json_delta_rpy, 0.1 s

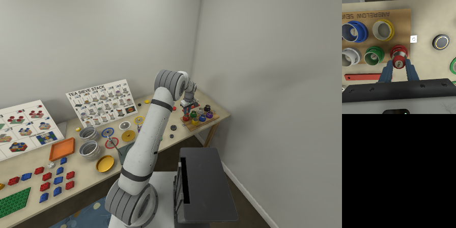R -210 -580 95, 0 0 -100, 86 51 0, 29. Base. Head -90 46. Camera -78 69 738, -1 -70 -72, -100 1 0

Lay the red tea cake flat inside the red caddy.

{"arm": {"position": {"x": 0.2, "y": -0.4, "z": -4.0}, "grip": 0.18}}
